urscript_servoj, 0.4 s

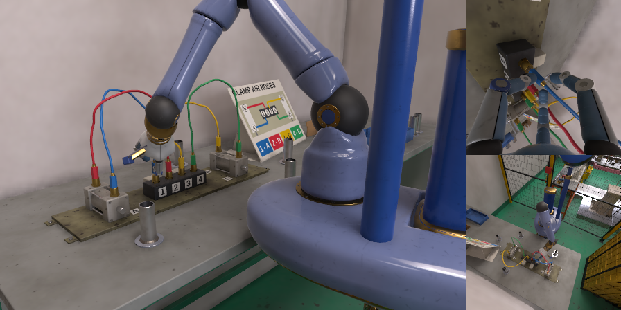R joints 6 36 33 124 -101 57 143, 553 26 116, 59 -46 -66, 52 -41 75, 27, tips 0 -21 147, 19 11 147, -19 11 147. Torso joints 591. Base. Camera -154 749 428, 51 -81 -29, -85 -53 -1
servoj([0.1075, 0.6234, 0.5801, 2.1668, -1.7644, 1.0021, 2.4981])
rq_move(206)
set_thumb([0.000, -0.021, 0.147])
set_index([0.019, 0.011, 0.147])
set_middle([-0.019, 0.011, 0.147])
set_torso([0.591])
set_base([0.000, 0.000, 0.0000])

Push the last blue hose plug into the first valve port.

rq_move(225)
set_thumb([0.000, -0.023, 0.147])
set_index([0.011, 0.006, 0.147])
set_middle([-0.011, 0.007, 0.147])
set_base([0.000, 0.000, -0.0002])
